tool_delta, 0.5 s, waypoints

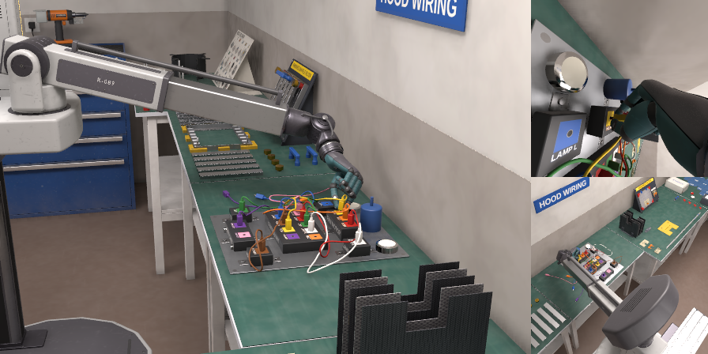R 194 622 1585, -30 75 -59, 89 -1 -46, 0, tips 16 39 121, 16 61 122, 7 32 70, -8 29 64, -17 31 57. Base. Camera 678, 0 33 95, 100 0 0

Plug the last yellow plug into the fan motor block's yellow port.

R499499500499546502500t503514494i502486496m500500500r500500500l501500501 B500500500
